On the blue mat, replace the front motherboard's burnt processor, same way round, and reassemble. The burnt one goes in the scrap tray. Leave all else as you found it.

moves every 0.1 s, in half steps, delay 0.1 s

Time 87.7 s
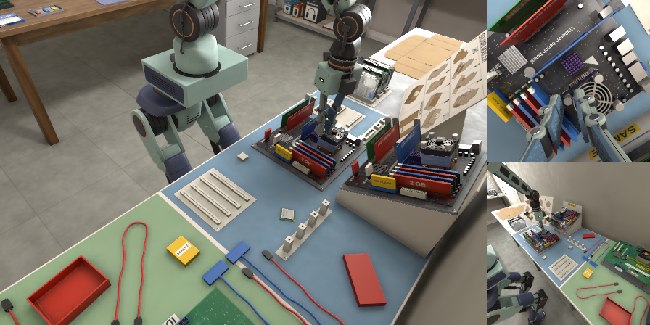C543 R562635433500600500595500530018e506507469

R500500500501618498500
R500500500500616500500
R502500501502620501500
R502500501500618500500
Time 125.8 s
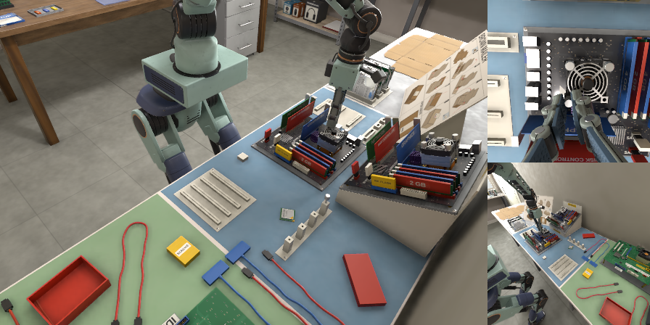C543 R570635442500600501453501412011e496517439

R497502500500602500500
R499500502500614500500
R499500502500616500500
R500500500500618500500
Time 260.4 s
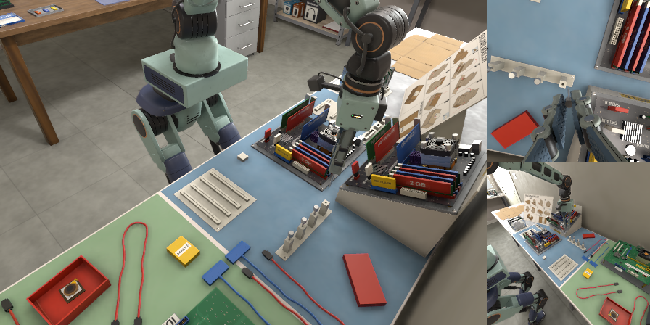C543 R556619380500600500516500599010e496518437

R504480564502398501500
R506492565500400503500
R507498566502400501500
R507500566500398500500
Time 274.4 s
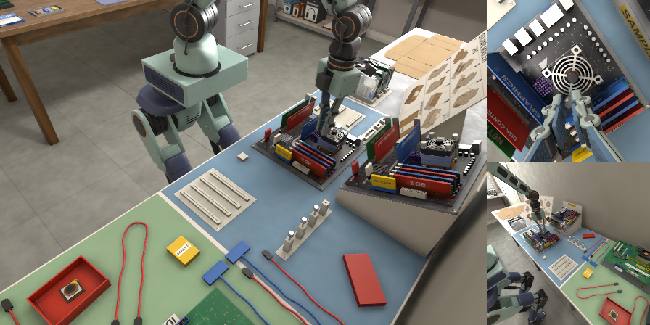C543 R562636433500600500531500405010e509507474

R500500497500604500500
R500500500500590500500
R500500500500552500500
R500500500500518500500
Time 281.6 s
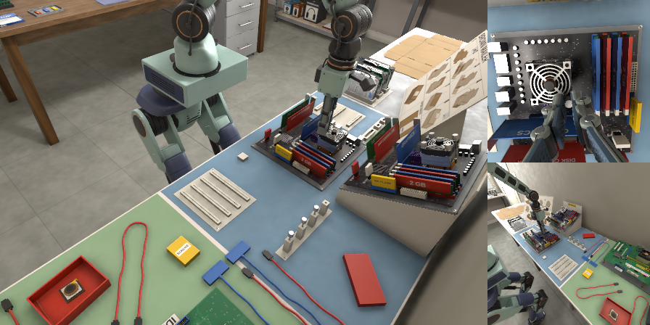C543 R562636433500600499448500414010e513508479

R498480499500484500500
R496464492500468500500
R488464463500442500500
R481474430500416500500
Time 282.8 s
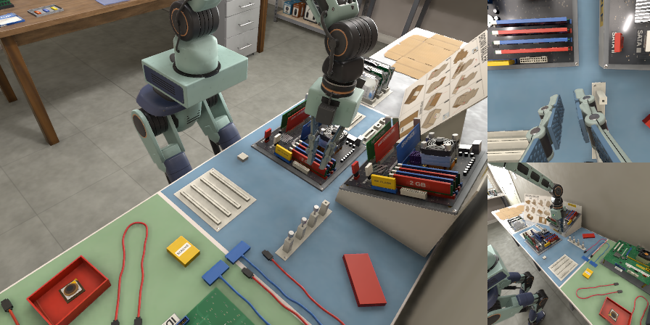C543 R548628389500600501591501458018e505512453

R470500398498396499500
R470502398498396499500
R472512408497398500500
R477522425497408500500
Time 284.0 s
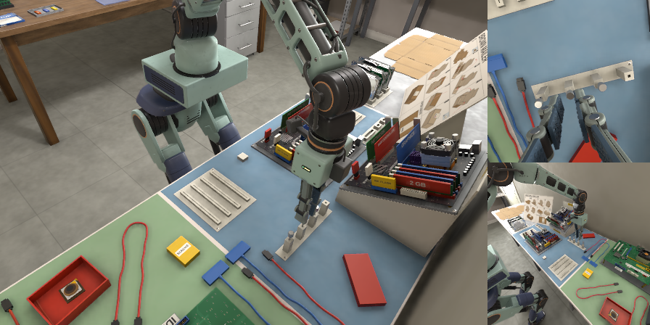C543 R539635358500600500568500573018e498528428

R500526503
R500518500
R500510500
hold
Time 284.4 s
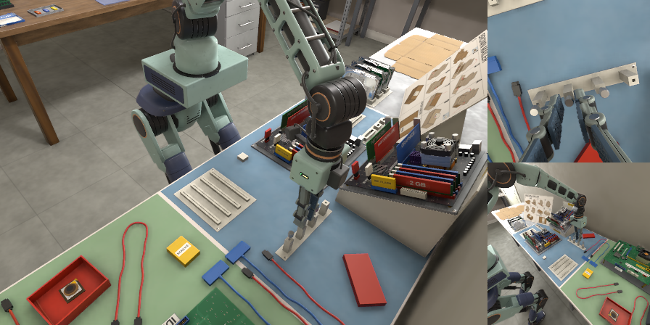C543 R539640359500600500568500573018e499529427

hold
R500500500500500500482
hold
hold
hold
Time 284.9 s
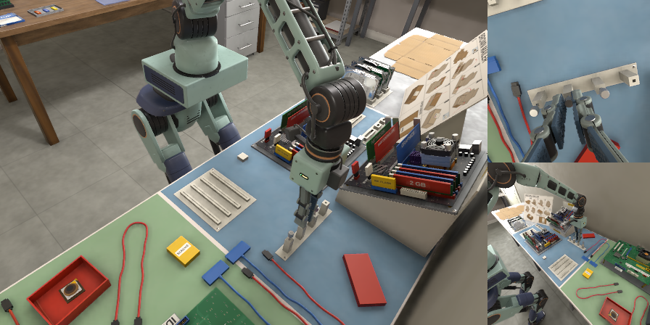C543 R539640359500600500568500573011e499529427

hold
hold
hold
hold
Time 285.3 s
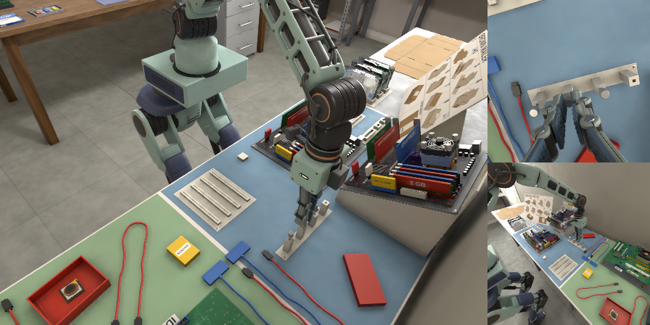C543 R539640359500600500568500573010e499529427

R500484500
R500466500
R500442500500492500500
R500428503500478500500
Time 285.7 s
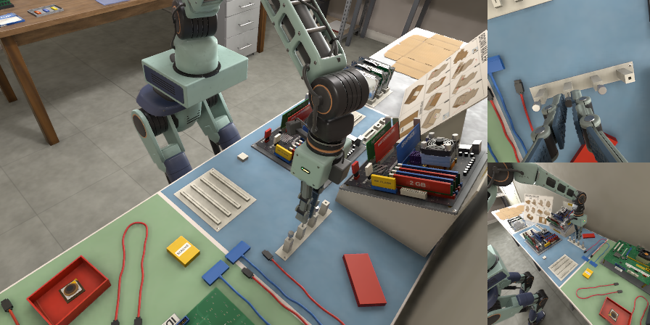C543 R539635359500600500568500574010e498528428

R506420515500454500500
R514424531502430501500
R527444551502412501500
R536466568500402500500
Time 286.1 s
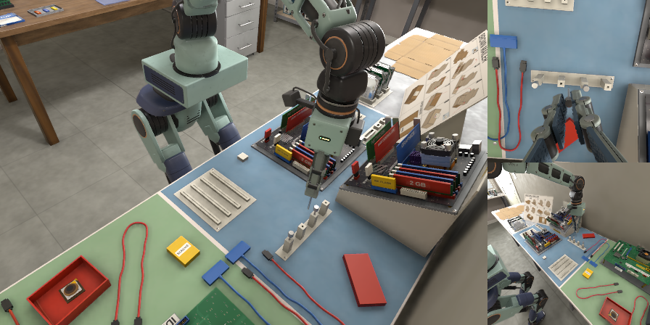C543 R541618363500600500533500595010e495522433

R541484582499398502500
R541494584499398502500
R544500581502398501500
R542500580502398501500e490488513
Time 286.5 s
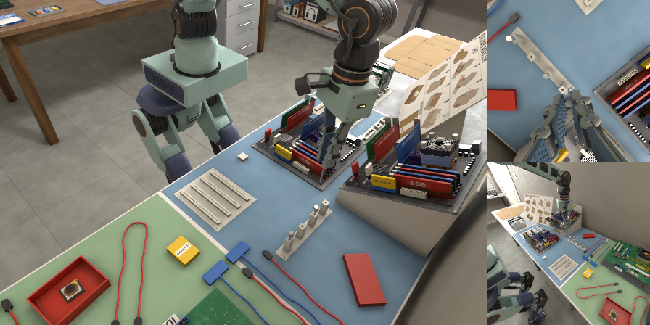C543 R550615381500600499457501590010e492515440

R544500584502394501500
R541500582500398500500
R542500583500398500500
R542500583502396501500
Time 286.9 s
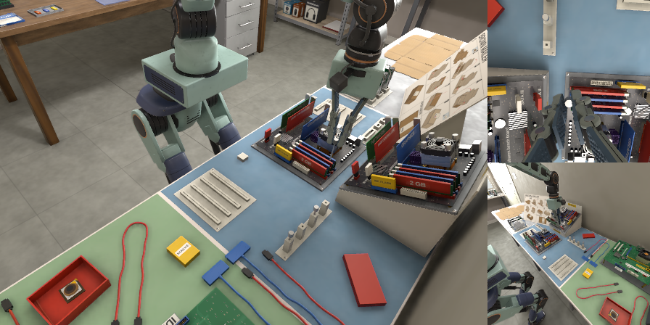C543 R560615399500600499406500533010e491512444

R544500581502398501500
R544502581503398500500
R541500584503396500500
R541502582500402500500
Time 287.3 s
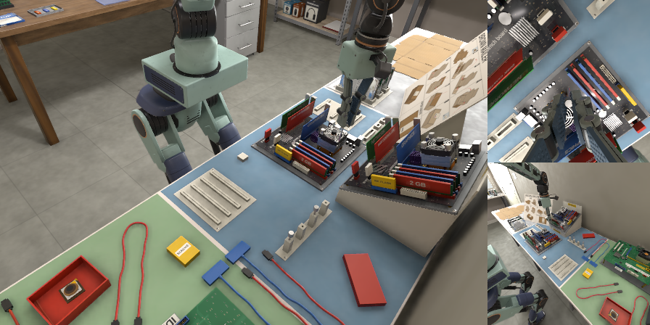C543 R569615417500600500410500456010e492512445

R540510576500414500500
R536518565500432500500
R521526541501460498500
R508528519501482498500
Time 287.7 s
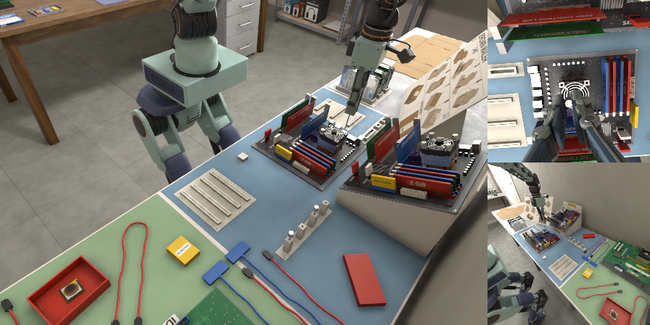C543 R577618433500600499450499414010e496514444

R502518504
hold
R500500500500500500500
hold
hold
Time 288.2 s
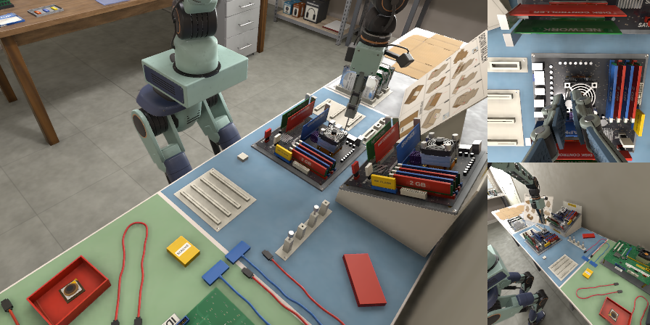C543 R578621434500600500454500411010e497515443

R503500500
R506502499
R506504499
R504506498
R501508498
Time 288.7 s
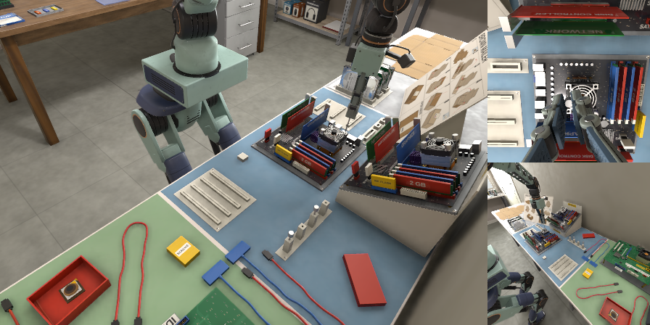C543 R579621434500600500454500411010e498516442

R500510500
R500510500
R500510500
hold
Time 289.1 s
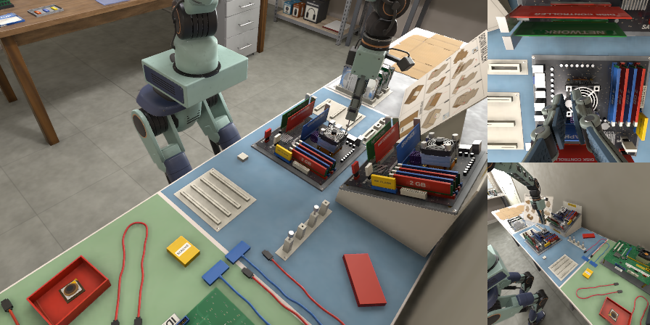C543 R579623434500600500454500411010e499516442

hold
R500500500
hold
R500502500
R500508500
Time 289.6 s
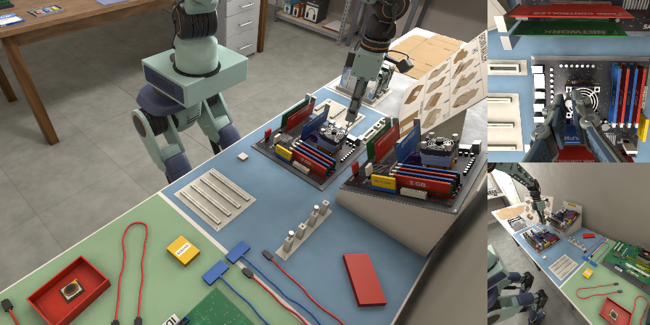C543 R579624434500600500454500411010e499516441

R500516500
R500518500
R500518500
R500518500
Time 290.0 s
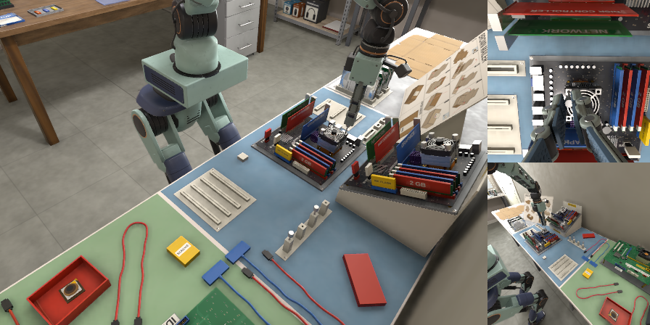C543 R579628434500600500454500411010e500517441

R500518500
R500518500
R498518499
R498518499
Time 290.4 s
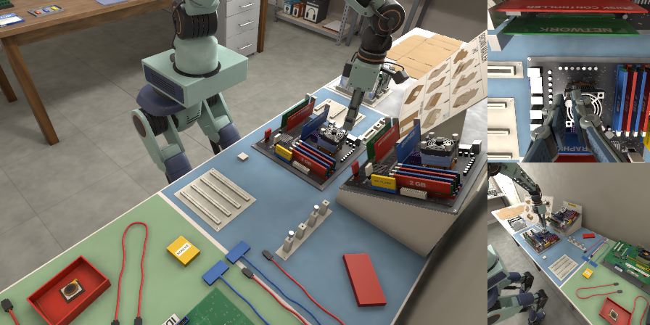C543 R579631434500600500454500411010e501519440

R500518500
R502516501
R500512500
R500508500
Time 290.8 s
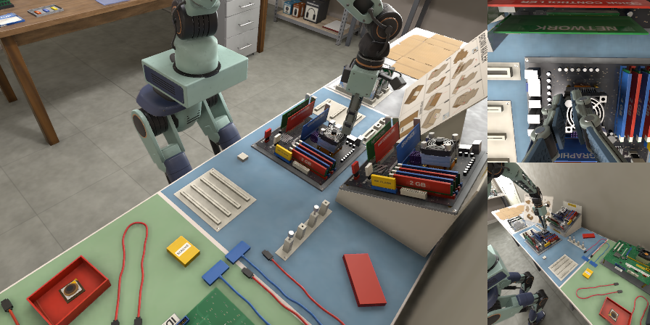C543 R579635434500600500454500411010e503520439

hold
hold
R498506499500516500500
R498506499500536500500
R500506500501570498500
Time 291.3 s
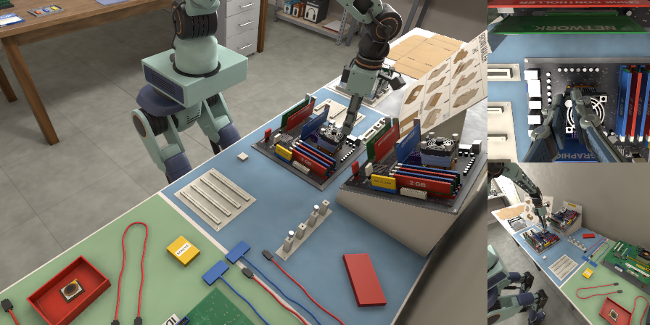C543 R579635434500600500450500413010e503520439

R500506500501602498500
R500506500501616498500
R500506500501620498500
R500506500501620498500
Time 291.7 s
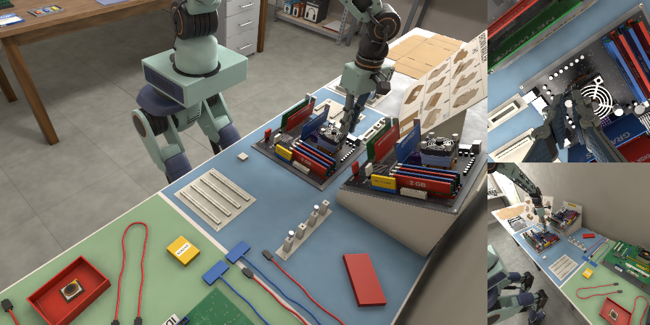C543 R579635434500600500407500463010e505517445

R502506501502620501500
R502506501502620501500
R502506501501620498500
R502506501501618498500
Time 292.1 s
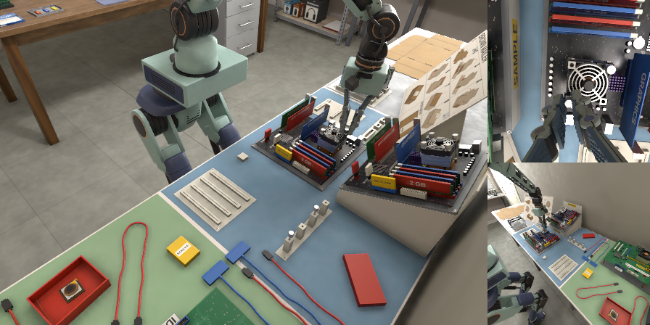C543 R578635434500600500413500550010e508515452

R503506500501618498500
R503506500500620500500
R503506500500622500500
R503506500501620498500
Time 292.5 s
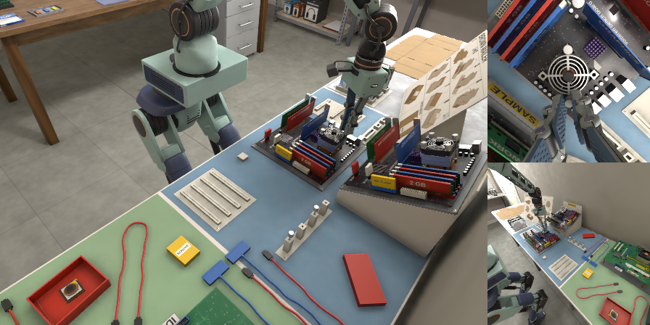C543 R578635434500600500484500599010e511513458

R503504500501618498500
R504504498501620498500
R504504498501618498500
R504504498501620498500
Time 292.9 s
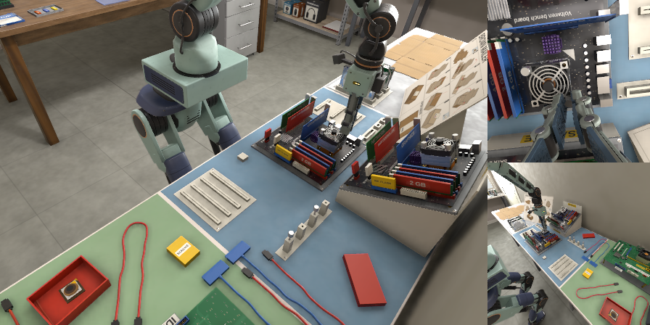C543 R578635434500600500566500575010e514513464

R502504497501620498500
R502504497501618498500
R502504497501618498500
R502504497500620500500
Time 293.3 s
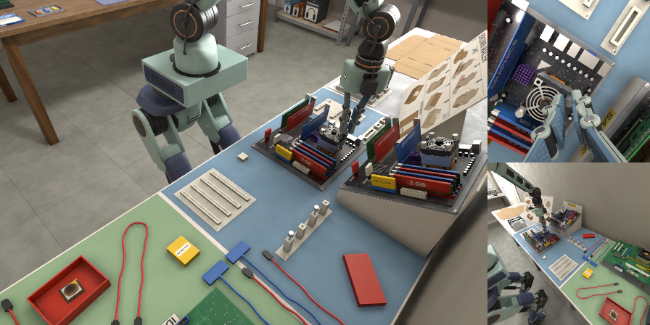C543 R578635434500600500600500495010e517513470

R501502498500620500500
R500502497500620500500
R500500497500620500500
R500500497502618501500
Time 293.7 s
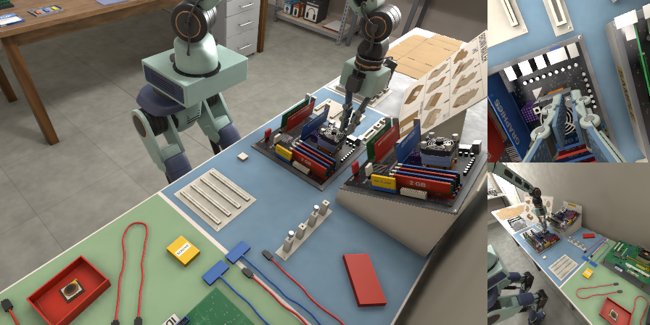C543 R578635434500600500558500419010e520513476

R500498497502618501500
R500498500502606501500
R500496500500588500500
R500496500500552500500
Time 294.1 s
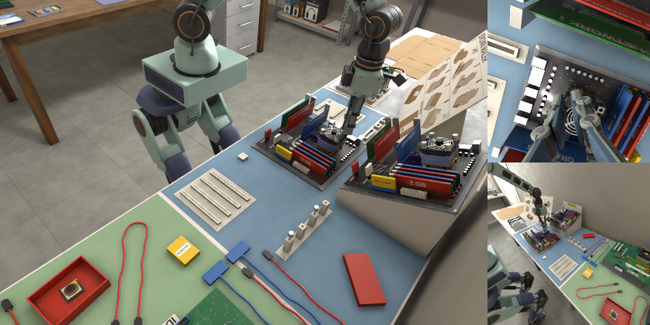C543 R579635433500600500477500403010e524515482

R500496500500518500500
hold
hold
R500496500500484500510
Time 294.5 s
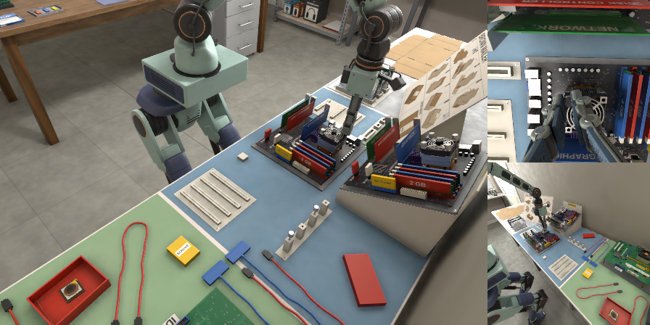C543 R579635433500600500455500411010e525516484

R500496500500464500508
R500496500500430500500
R500502500500400500500
R500502500498386499500
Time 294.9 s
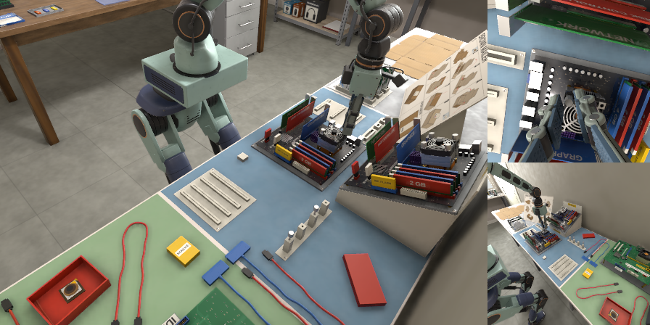C543 R579634433500600500483500402018e523515481

R500500500498384499500
R499500502499384502500
R500500500499382502500
R500500500500380500500
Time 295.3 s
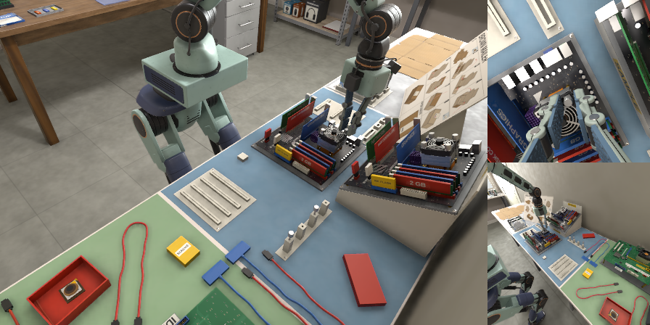C543 R579635434500600500564500423018e520513476

R500500500500382500500
R500500500500384500500
R500500500500384500500
R498500499500382500500
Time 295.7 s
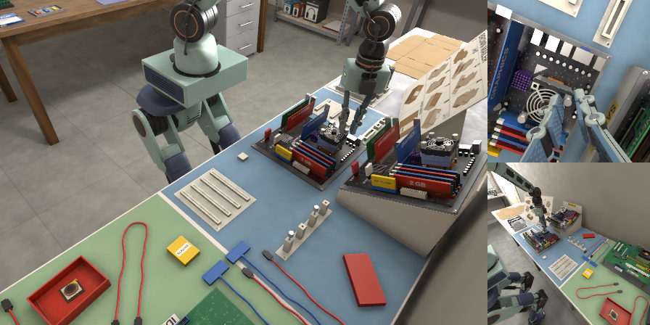C543 R579635434500600500600500502018e517513470

R500502500500382500500
R500502500500382500500
R500500500500384500500
R500500500500382500500
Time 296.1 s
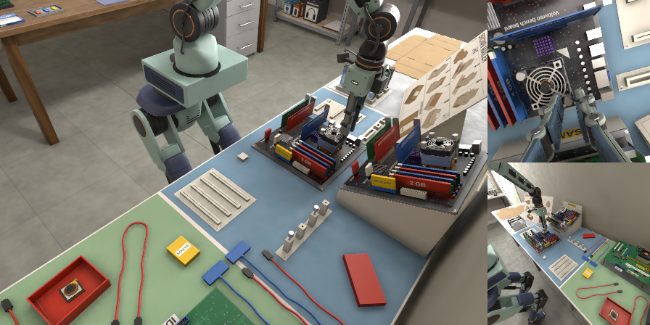C543 R579635434500600500561500579018e514513464

R500500500499382502500
R500502500497382500500
R500502500500384500500e483504467
R500500500500382500500
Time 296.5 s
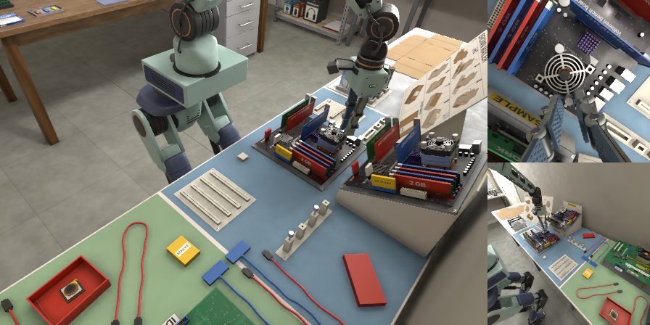C543 R579635434500600500477500597018e511513458

R501500498500384500500
R499502502500382500500
R500502500500384500500
R500500500499384502500
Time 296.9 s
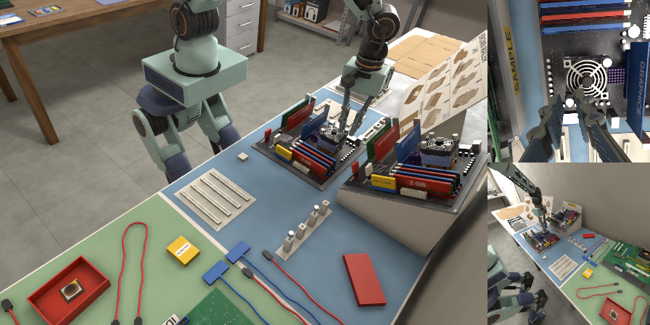C543 R579635434500600500409500542018e508515451

R500500500499384502500
R500500500500382500500
R500500500500384500500
R500502500500394500500
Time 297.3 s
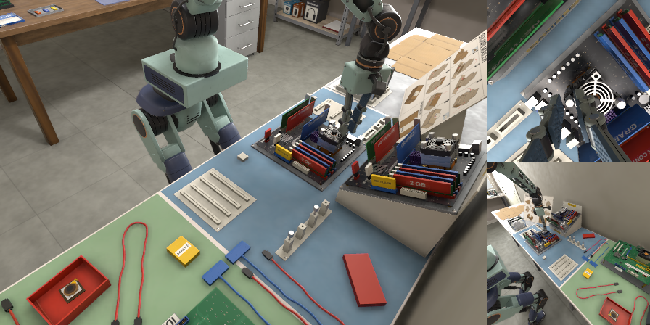C543 R579635434500600500410500456018e505517444

R500502500500414500482
R498500499500464500500
R499500502500516500500
R500500500500568500500
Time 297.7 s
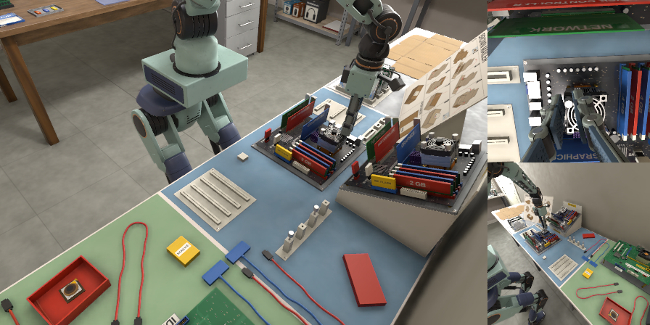C543 R579635434500600500449500414012e503520439

R500500500500602500500
R500500500500616500500
R500500500501618498500
R502500501501616498500
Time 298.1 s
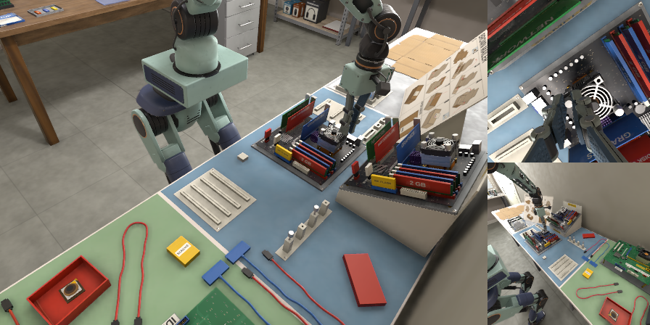C543 R579635434500600500407500464010e506517445

R502500501501618498500
R502500501500618500500
R502500501500618500500
R502500501501618498500
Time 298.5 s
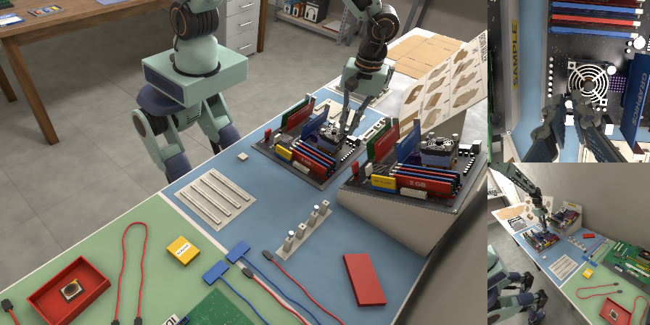C543 R578636434500600500413500550010e509515452

R504500501501616498500
R504500501500618500500
R504500501500616500500
R504500501501616498500
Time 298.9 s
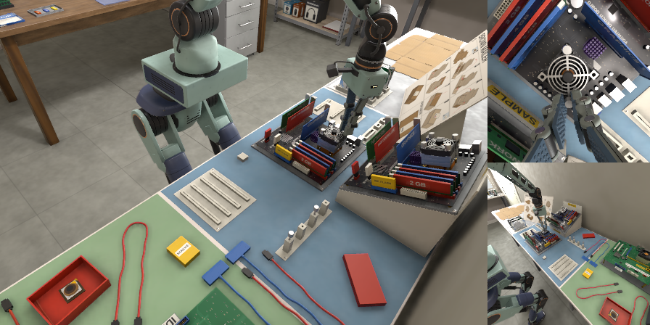C543 R578636434500600500485500599010e512513458

R504500498501618498500
R504500498501618498500
R504500498501618498500
R504500498500618500500
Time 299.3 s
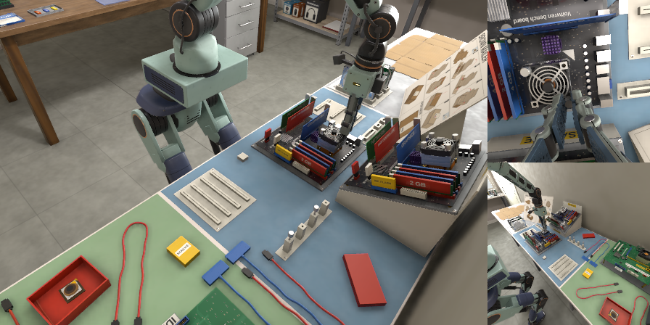C543 R578636434499600500567500574010e515513464

R504500498500620500500
R502500497498618499500
R502500497500618500500
R502500497500618500500
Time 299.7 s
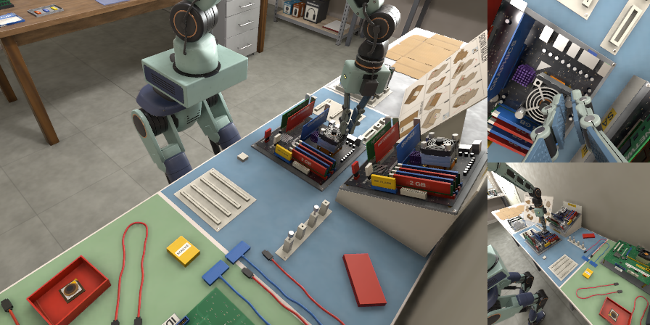C543 R578636434500600500600500494010e518513470

R501500496500618500500
R500500497500618500500
R500500497500616500500
R500500497500618500500
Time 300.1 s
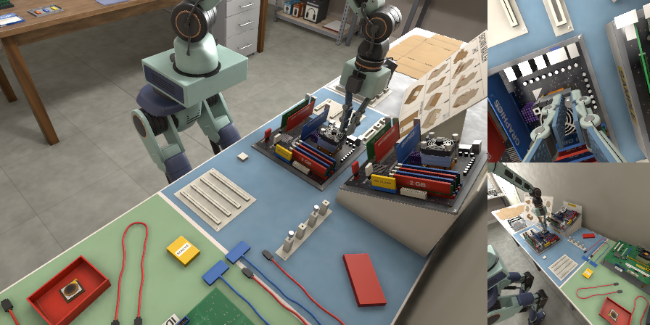C543 R579636434500600500558500419010e521514476

R500500497500618500500
R498500499502604501500
R500500500502586501500
R500500500502552501500
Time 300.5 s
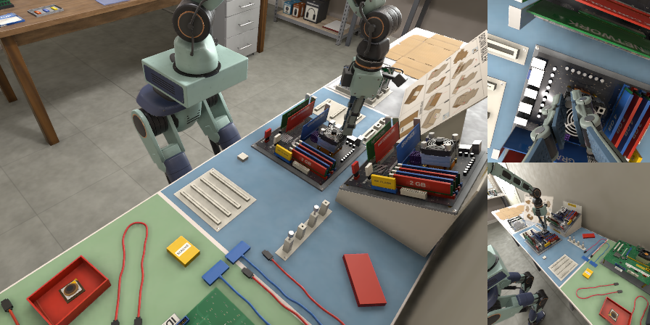C543 R579635433500600500476500403010e524515482

hold
R500500500500502500500
hold
hold
R500500500500484500510
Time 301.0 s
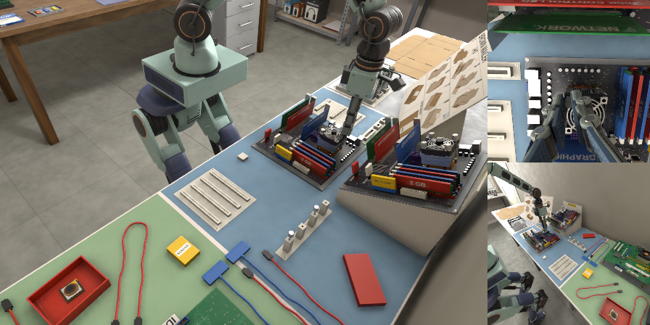C543 R579635433500600500455500411010e525516484

R500500500500464500508
R500500500500430500500
R500500500500398500500
R500500500498384499500
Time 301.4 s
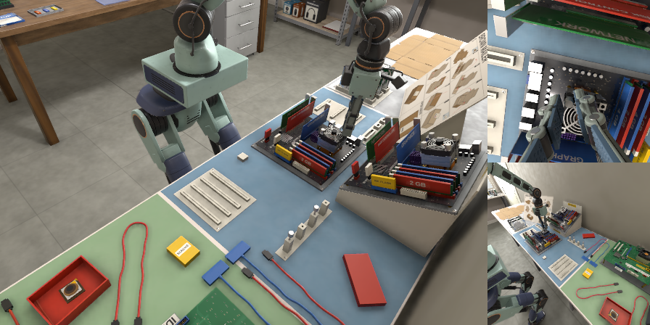C543 R579635433500600500482500402018e524515481

R500500500498382499500
R500498500500382500500
R500500500500380500500
R500500500498382499500
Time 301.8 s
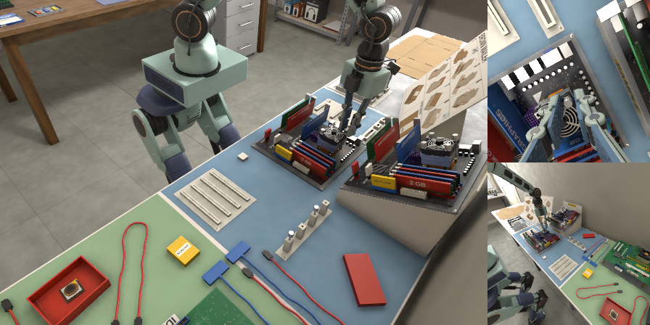C543 R579636434500600500565500424018e521514475

R499500502498382499500
R500500500499382502500
R500500500499382502500
R500500500500382500500
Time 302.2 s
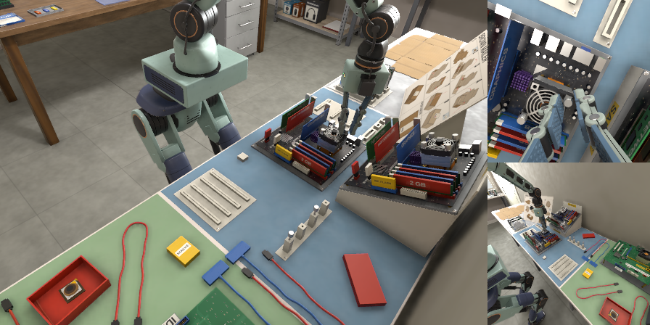C543 R579636434500600500600500502018e517513470

R500500500500382500500
R500500500500384500500
R500500500500384500500
R498500499499384502500
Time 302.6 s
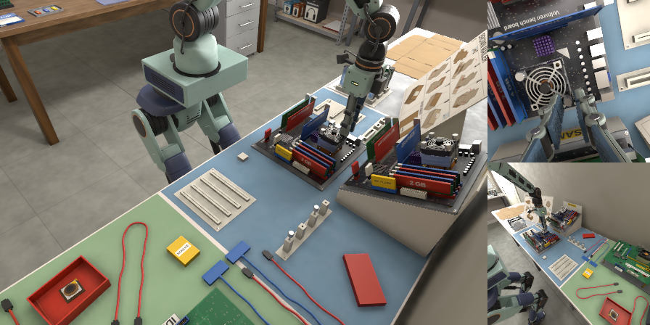C543 R579636434500600500561500579018e514513464

R500500500499384502500
R500500500500384500500
R500500500500380500500
R500500500500380500500
